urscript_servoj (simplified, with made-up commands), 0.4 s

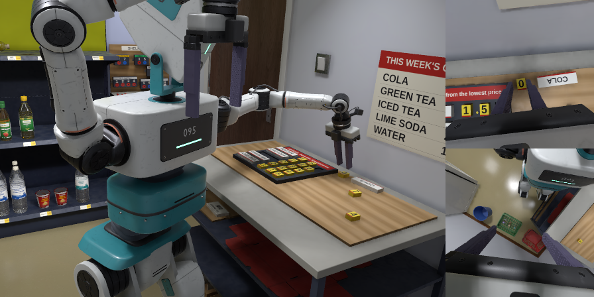R joints 164 23 -123 78 153 -110 46, 340 -153 424, 0 0 -100, 0 100 0, 128. L joints 76 98 -74 81 -102 82 53, 338 728 64, 11 28 -95, 93 -36 0, 37. Torso joints 341. Base. Camera 784 -758 584, -54 78 -31, 81 58 5
right: servoj([2.8655, 0.3932, -2.1548, 1.3616, 2.6661, -1.9152, 0.7974])
right: rq_move(0)
left: servoj([1.3335, 1.7065, -1.2933, 1.4086, -1.7862, 1.4340, 0.9257])
left: rq_move(182)
set_torso([0.341])
set_base([0.000, 0.000, 0.0000])

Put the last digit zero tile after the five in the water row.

right: servoj([2.8649, 0.3931, -2.1547, 1.3608, 2.6665, -1.9159, 0.7973])
left: servoj([1.3227, 1.6990, -1.3062, 1.4038, -1.7868, 1.4071, 0.9335])
set_base([0.000, 0.000, -0.0003])
